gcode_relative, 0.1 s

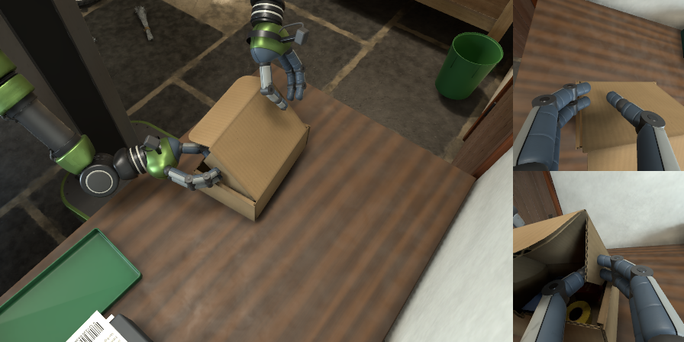R 529 -92 109, 97 26 4, 26 -96 -10, 0, tips 0 -8 145, 12 6 145, -12 7 146. L 582 100 175, 54 -20 -82, -12 -98 17, 22, tips 0 20 146, 12 -19 146, -12 -19 147. Base. Camera 799 -376 745, -27 44 -86, 85 53 1

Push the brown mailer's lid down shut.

T1 G91 G1 X0.2 Y-0.5 Z0.0 A-0.3 B-0.1 C0.1 S0.3
T1 M100 (thumb) 0.0 -8.0 5.0
T1 M100 (index) 0.0 2.0 0.5
T1 M100 (middle) 0.0 6.0 2.5
T2 G91 G1 X5.9 Y-15.3 Z-5.2 A0.7 B2.9 C0.6 S22.2
